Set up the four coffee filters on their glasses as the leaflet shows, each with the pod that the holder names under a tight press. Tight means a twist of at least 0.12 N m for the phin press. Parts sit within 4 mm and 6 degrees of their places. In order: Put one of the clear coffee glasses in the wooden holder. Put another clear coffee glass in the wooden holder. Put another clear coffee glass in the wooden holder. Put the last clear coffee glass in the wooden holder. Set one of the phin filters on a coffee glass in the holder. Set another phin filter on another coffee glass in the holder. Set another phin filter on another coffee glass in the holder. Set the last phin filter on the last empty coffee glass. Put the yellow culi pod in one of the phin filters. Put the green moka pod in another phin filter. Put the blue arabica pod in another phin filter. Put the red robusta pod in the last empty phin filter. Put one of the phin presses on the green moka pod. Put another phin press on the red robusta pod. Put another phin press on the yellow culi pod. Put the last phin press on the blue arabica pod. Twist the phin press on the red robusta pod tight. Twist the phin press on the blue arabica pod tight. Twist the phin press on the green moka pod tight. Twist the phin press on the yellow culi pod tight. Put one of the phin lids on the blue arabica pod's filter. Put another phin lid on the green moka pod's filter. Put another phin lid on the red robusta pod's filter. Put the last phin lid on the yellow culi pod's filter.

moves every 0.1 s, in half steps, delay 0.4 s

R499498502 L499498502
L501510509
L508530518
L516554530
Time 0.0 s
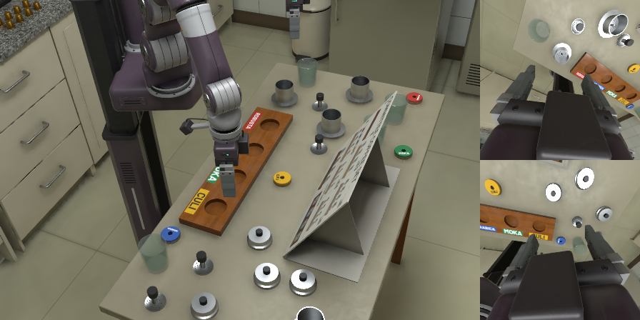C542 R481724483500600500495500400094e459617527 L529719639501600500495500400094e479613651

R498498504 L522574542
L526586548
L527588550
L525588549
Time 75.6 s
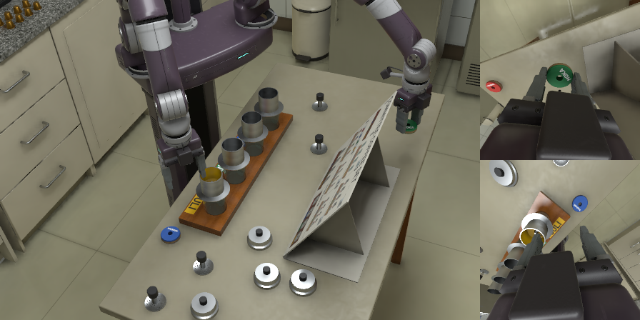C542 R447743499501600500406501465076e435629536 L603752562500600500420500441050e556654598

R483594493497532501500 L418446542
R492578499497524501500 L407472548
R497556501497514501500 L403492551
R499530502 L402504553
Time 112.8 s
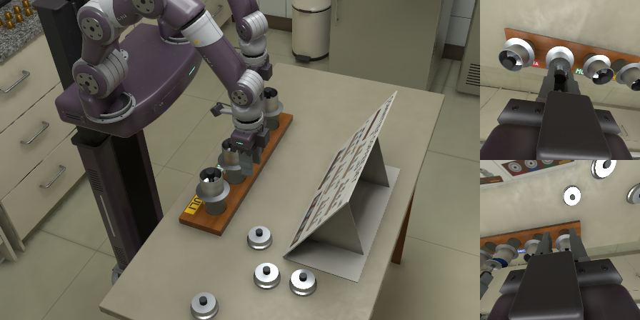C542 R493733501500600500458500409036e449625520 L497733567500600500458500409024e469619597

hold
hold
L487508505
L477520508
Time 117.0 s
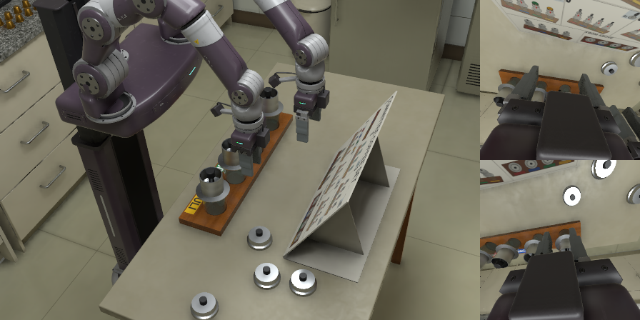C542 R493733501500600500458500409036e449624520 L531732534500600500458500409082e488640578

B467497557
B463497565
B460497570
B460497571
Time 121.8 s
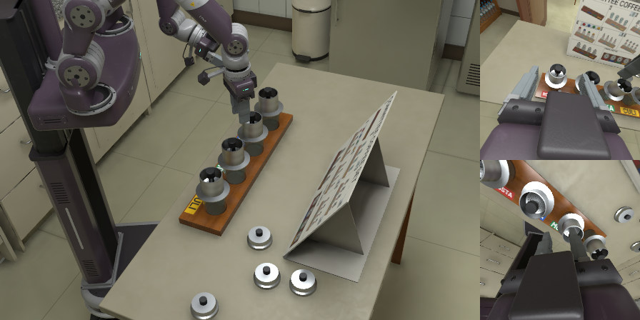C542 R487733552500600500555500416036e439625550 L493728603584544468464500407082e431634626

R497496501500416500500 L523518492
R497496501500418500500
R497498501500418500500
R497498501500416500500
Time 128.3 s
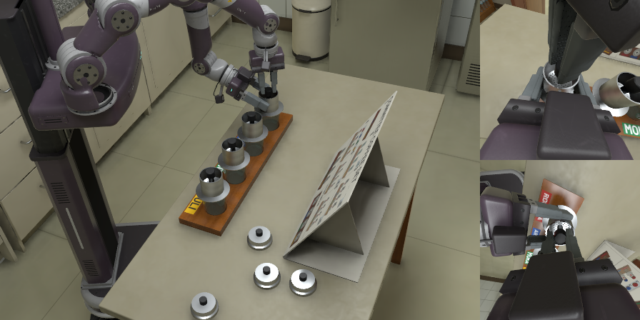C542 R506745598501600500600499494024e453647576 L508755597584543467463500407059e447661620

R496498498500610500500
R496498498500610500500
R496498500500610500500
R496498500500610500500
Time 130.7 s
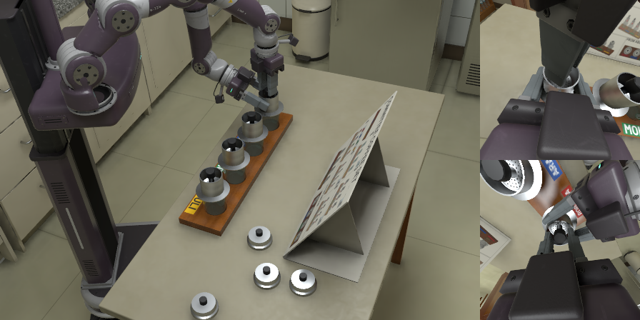C542 R505745598499600500428499569031e454648576 L508755597584543467464500407059e447661620

R496498498502388501500
R496498498502388501500
R498498499500388500500
R498498499500388500500
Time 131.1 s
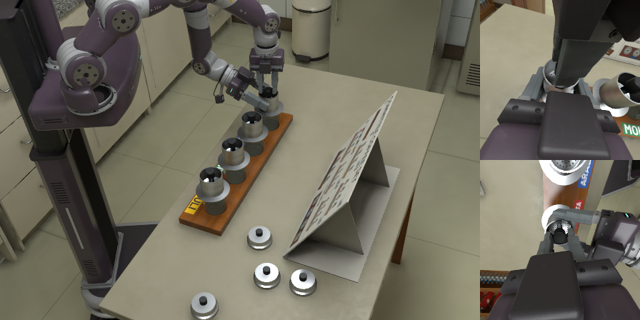C542 R505745598500600499400500495031e454648576 L508755597584543467464500407059e447661620

R498498499500388500500
R498498499500388500500
R497498501500388500500
R497498501500388500500
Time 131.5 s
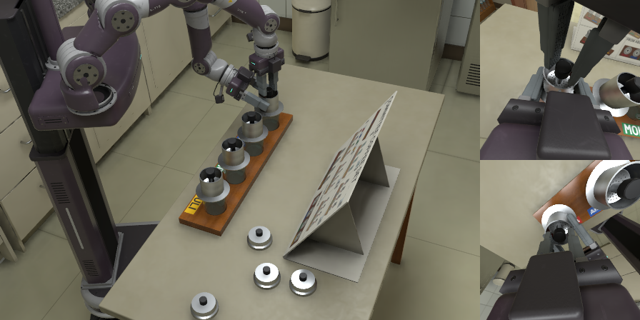C542 R505745598500600500437499422031e454648576 L508755597584543467464500407059e447661620

R498498499500388500500
R498498499500388500500
R498498499500388500500
R498498499500388500500
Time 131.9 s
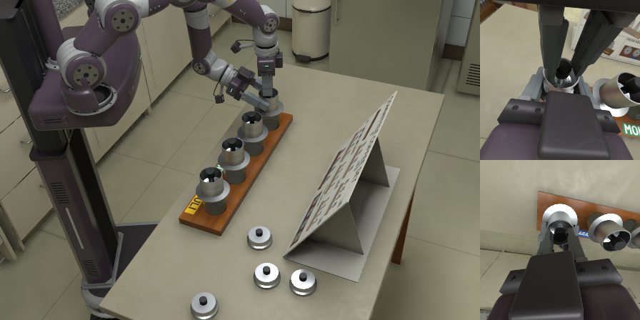C542 R505745598500600500516500401031e453648576 L508755597584543467464500407059e447661620

R498498499500388500500
R498498499500388500500
R497498501500396500500
R497498501500434500500
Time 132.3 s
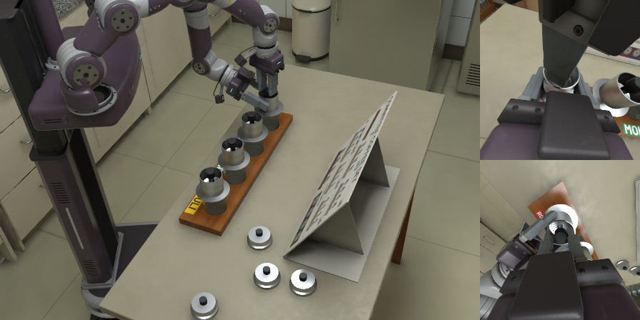C542 R505745598500600500584500446031e453648576 L508755597584543467464500407059e447661620

hold
hold
R498498499500500500500
hold
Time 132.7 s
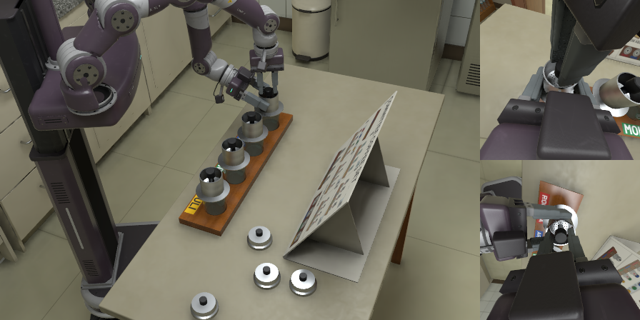C542 R505745598500600500599500513031e453648576 L508755597584543467464500407059e447661620

hold
R498498499500500500481
hold
hold
hold
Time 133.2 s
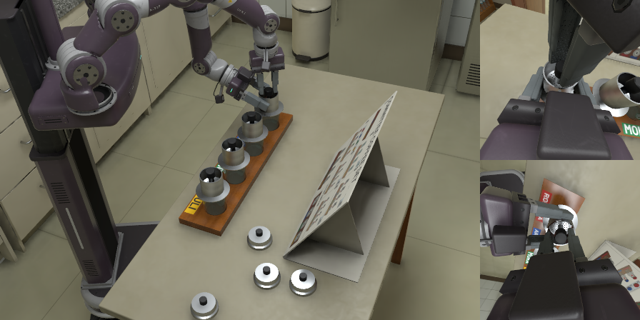C542 R505745598500600500599500514031e453648576 L508755597584543467464500407059e447661620

R496498498500508500500
R496498498500548500500
R496500498500588500500
R496500498500608500500
R496498498498612499500
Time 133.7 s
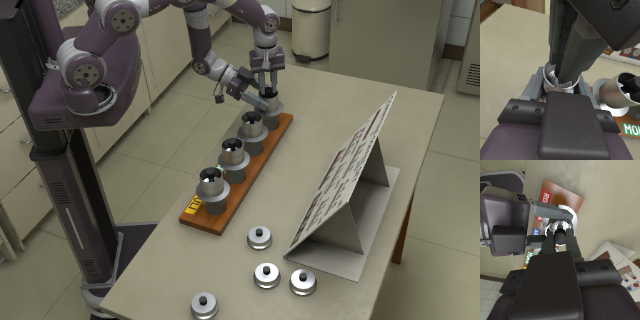C542 R506745598500600500599500514023e453648576 L508755597584543467464500407059e447661620

R496498498498612499500
R496500500500612500500
R496500498500612500500
R496500498500612500500
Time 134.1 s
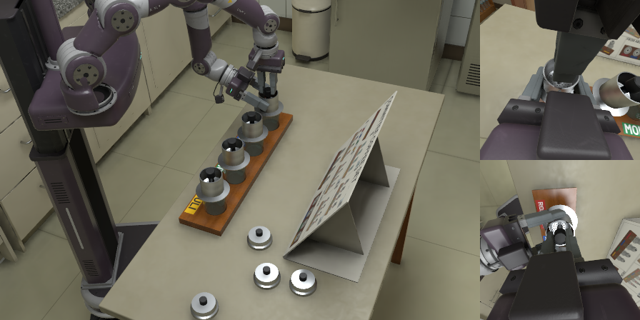C542 R506745598500600500587500451023e453648576 L508755597584543467464500407059e447662620

R496500498500612500500
R496500498500612500500
R496500500500612500500
R496500500500612500500
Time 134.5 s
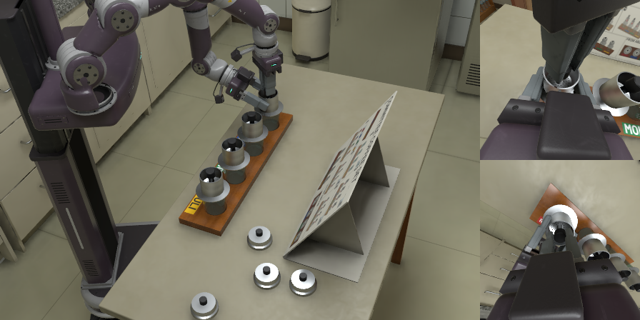C542 R506745598501600500522500402023e453648576 L508755597584543467464500407059e447662620

R496500500500612500500
R497500501500612500500
R497500501500612500500
R497500501500610500500
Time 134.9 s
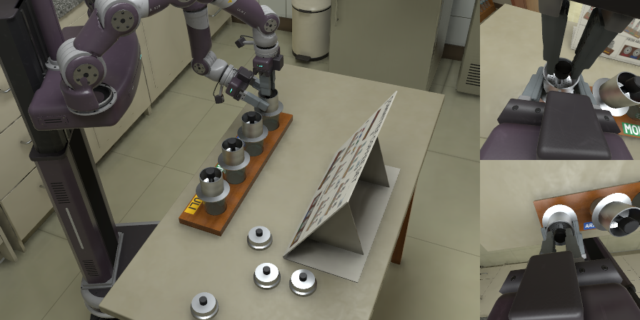C542 R505745598500600500442500418023e453648576 L508755597584543467464500407059e447662620

R496500500500612500500
R496500500500612500500
R497500501500612500500
R497500501500604500510
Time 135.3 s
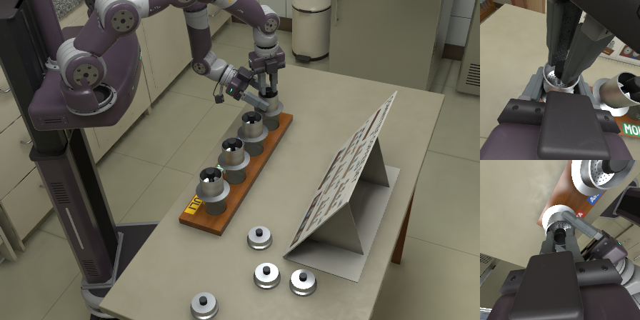C542 R505745598500600500401500488023e454648576 L508755597584543467464500407059e447661620

R497500501500566500508
R498498499500516500500
R498496499500458500500
R498496499500412500500
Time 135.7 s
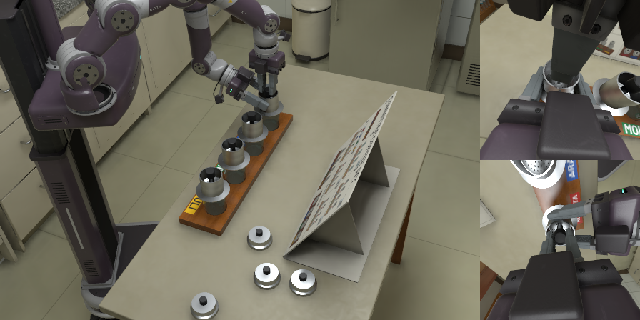C542 R505745598500600500424500565028e454648576 L508755597584543467464500407059e447661620

R498498499500392500500
R498498499502390501500
R497498501502390501500
R498498499500390500500
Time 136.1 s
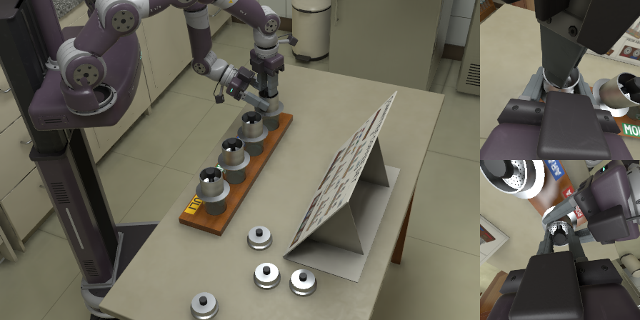C542 R505746598499600500422500563031e454648576 L508755597584543467464500407059e447661620

R498498499500390500500
R498498499500390500500
R498498499500390500500
R497498501500390500500
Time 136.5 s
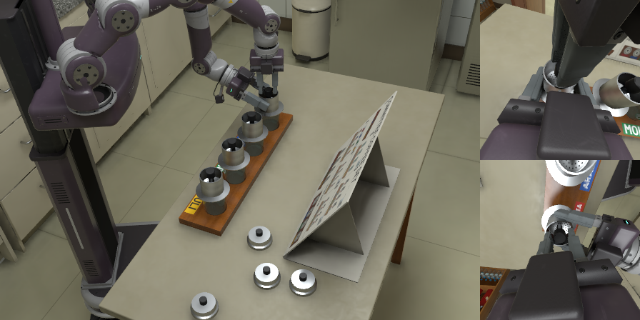C542 R505746598499600500401499485031e454648576 L508755597584543467464500407059e447661620

R497498501500390500500
R498498499500390500500
R498498499500390500500
R498498499500390500500
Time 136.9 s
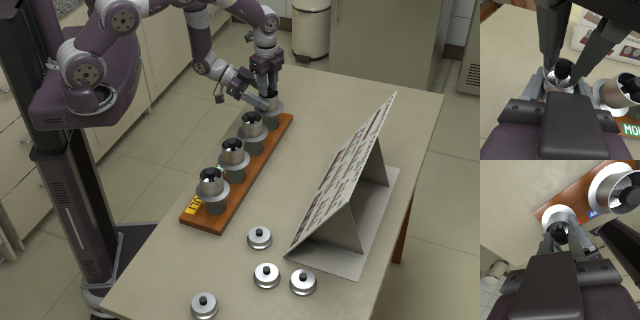C542 R505746598500600499443499418031e453648576 L508755597584543467464500407059e447661620

R498498499500390500500
R498498499500390500500
R498500499500390500500
R496500500500390500500
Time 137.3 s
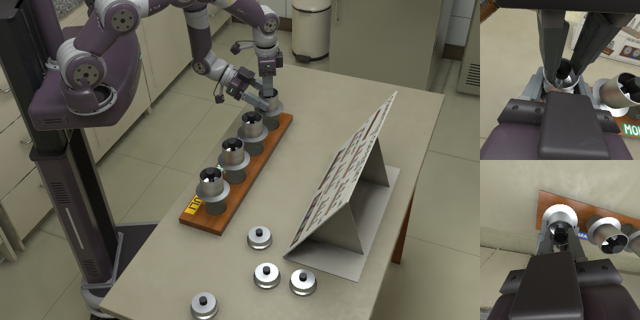C542 R505746598501600500522500402031e453648576 L508755597584543467464500407059e447661620

R496498500500390500500
R498496499500390500500
R498498499500390500500
R498500499500390500500
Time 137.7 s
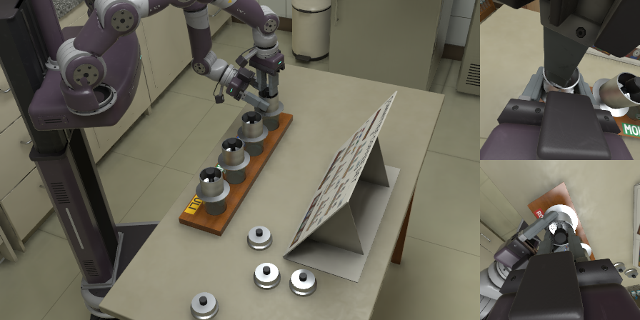C542 R506746598501600500586500450031e453648576 L508755597584543467464500407059e447661620

R498498499500390500500
R498498499500390500500
R497498501501390498500
R497498501501390498500
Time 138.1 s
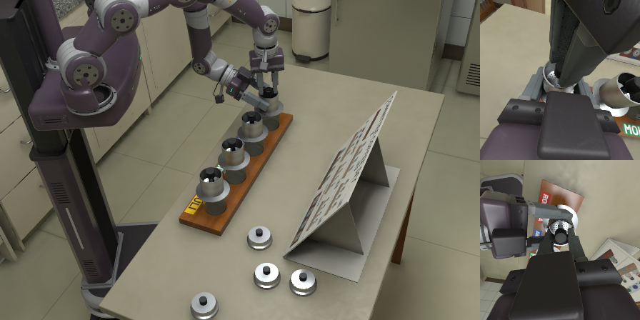C542 R505746598500600501596500529031e454648575 L508755597584543467464500407059e447661620

R498498499500390500500
R498498499500398500500
R498498499500436500500
R498498499500476500500
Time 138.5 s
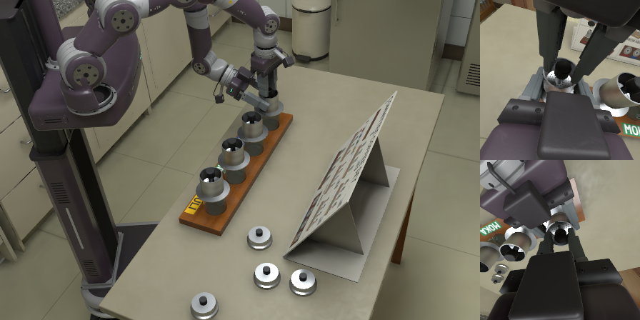C542 R505746598500600501544499590031e453648576 L508755597584543467464500407059e447661620

hold
hold
R497498501500500500481
hold
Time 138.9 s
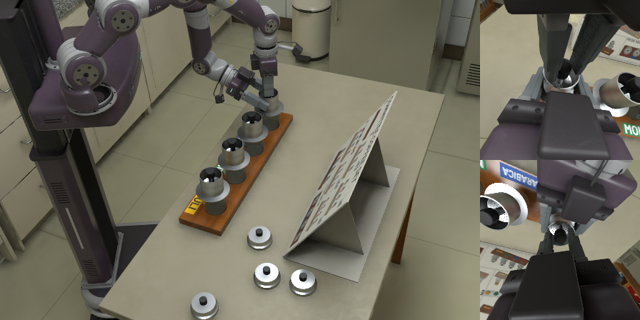C542 R505746598499600500486500599031e454648576 L508755597584543467464500407059e447661620

hold
hold
R498498499501508498500
R498498499501546498500
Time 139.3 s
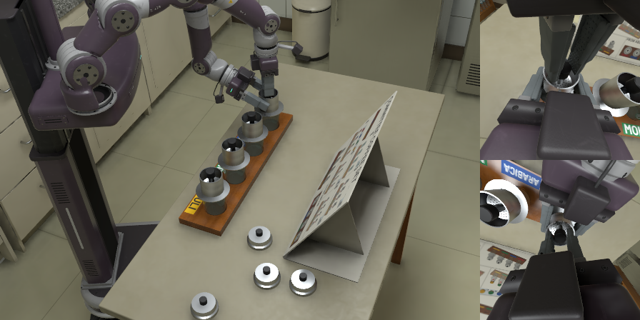C542 R505746598499600500485500599024e454648576 L508755597584543467464500407059e447661620

R498498499500588500500
R498498499500608500500
R498498499500610500500
R497498501500610500500
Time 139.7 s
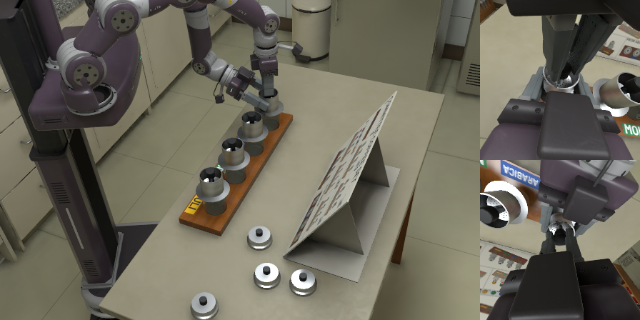C542 R505746598500600500499500600023e454648576 L508755597584543467464500407059e447662620

R498498499500610500500
R496498498500610500500
R496498498500610500500
R496498498500610500500
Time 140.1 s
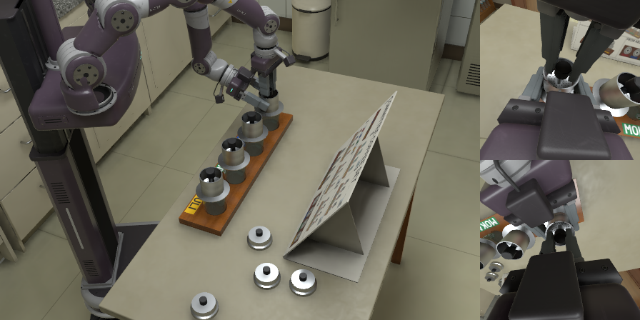C542 R506746598500600501572500569023e454648576 L508755597584543467464500407059e447661620

R496498498500610500500
R496498498499610502500
R496498498499610502500
R496498498500610500500
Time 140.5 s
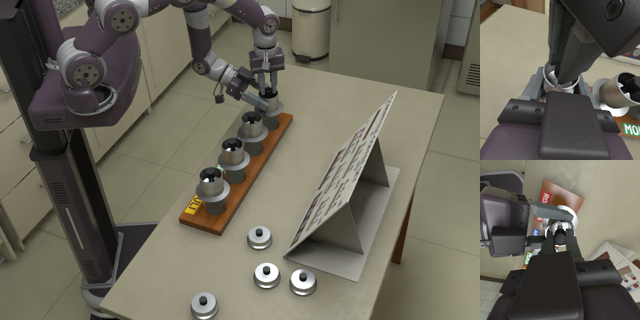C542 R506746598501600500600499495023e453648576 L508755597584543467464500407059e447661620

R496498498500610500500
R496498498500610500500
R496498500500610500500
R496498500500610500500
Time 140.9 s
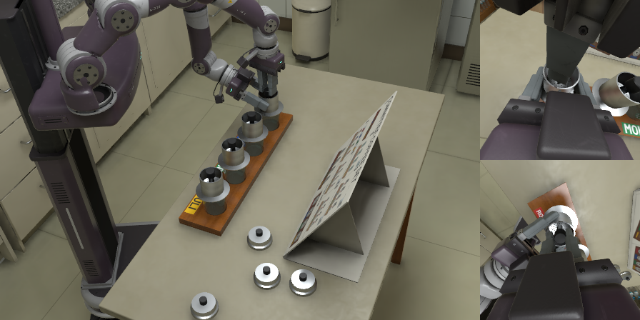C542 R506746598501600500564500423023e453648576 L508755597584543467463500407059e447661620

R496498500500610500500
R496498500500610500500
R496498500500610500500
R496498500502610501500
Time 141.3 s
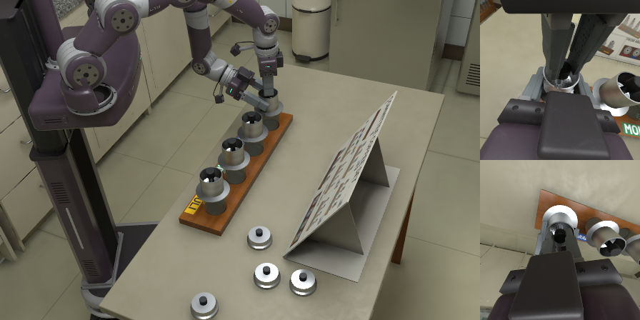C542 R506746598501600499487500401023e453648576 L508755597584543467464500407059e447662620

R496498500502610501500
R496498500500610500500
R497498501500610500500
R497498501500610500500
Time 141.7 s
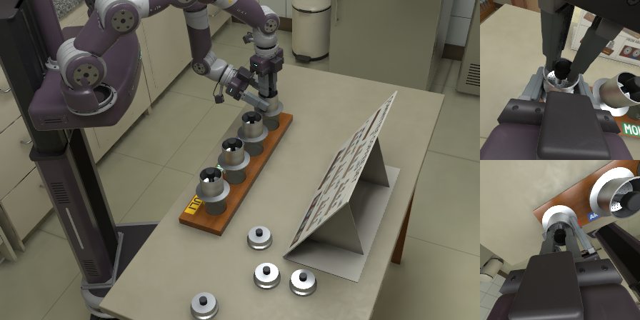C542 R506746598500600499418500442023e454648576 L508755597584543467464500407059e447662620

R497498501500610500500
R497498501500610500500
R497498501500602500510
R497498501500564500507
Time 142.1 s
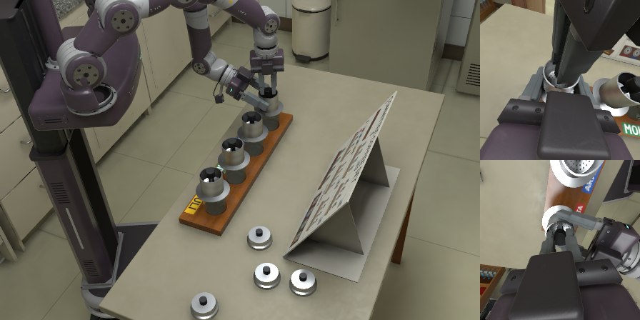C542 R505746598500600500402500520023e454648576 L508755597584543467464500407059e447661620

R497498501500524500500
hold
R496498498500492500500
R496498498500452500500
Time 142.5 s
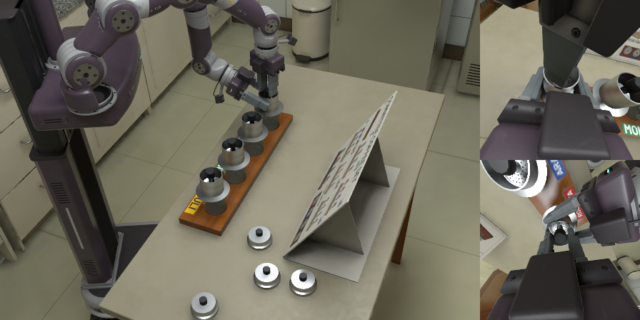C542 R505746598499600500437500578031e454649576 L508755597584543467464500407059e447661620

R498498499500410500500
R498498499500392500500
R498498499502388501500
R498498499502388501500
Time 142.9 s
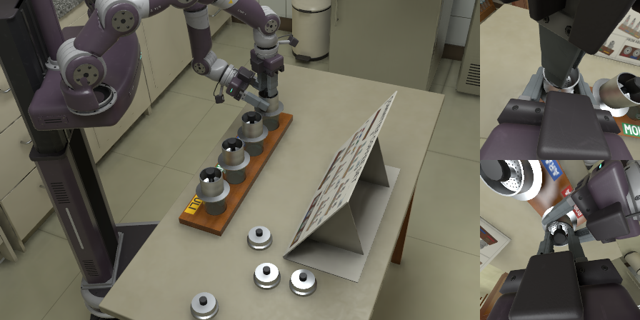C542 R505746598499600500428500569030e454648576 L508755597584543467464500407059e447661620

R498498499500388500500
R497498501500388500500
R497498501500388500500
R498498499500388500500
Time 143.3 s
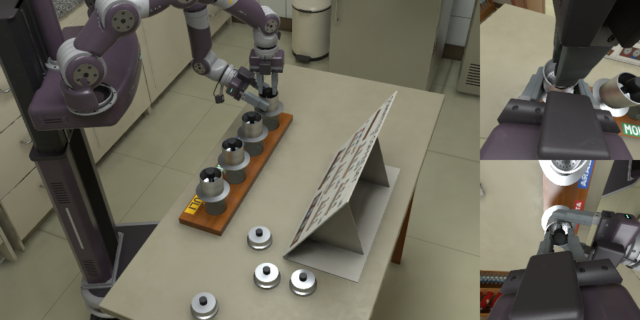C542 R505746598499600500400499494030e454648576 L508755597584543467464500407059e447661620

R498498499500388500500
R498498499502388501500
R498498499500388500500
R498498499500388500500
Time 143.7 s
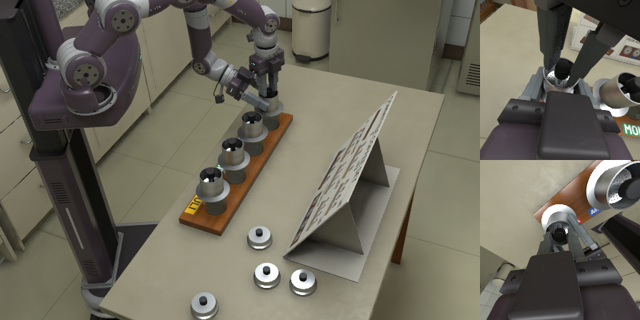C542 R505746598500600499437499422030e453648576 L508755597584543467464500407059e447661620

R497498501500388500500
R498498499500388500500
R498498499500388500500
R498500499500388500500
